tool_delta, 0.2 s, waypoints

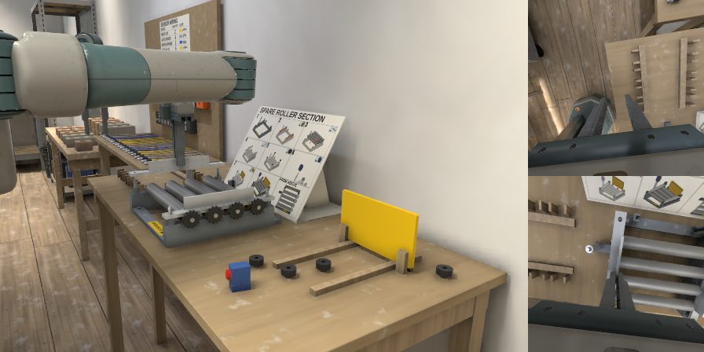R -238 246 1158, 0 100 0, 53 0 -85, 5. L -534 181 1325, 0 100 0, 85 0 52, 43. Base. Camera 375, 0 24 97, 100 -1 0

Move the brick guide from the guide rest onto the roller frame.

R498501512500500500495 L500500500501500499500 B500500500
